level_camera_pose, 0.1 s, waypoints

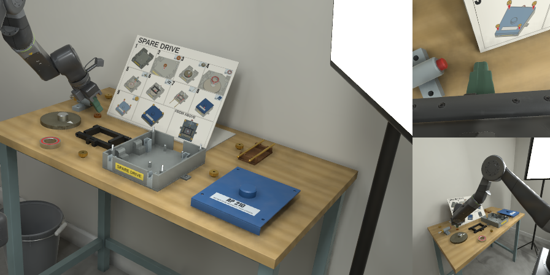R -310 684 1703, 39 85 36, 67 0 -74, 0. Base. Camera 716, 4 41 91, 100 -9 0
R422671676539585536567500426000 B500500500

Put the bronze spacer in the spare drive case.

R422671676540584536568500426040 B500499500
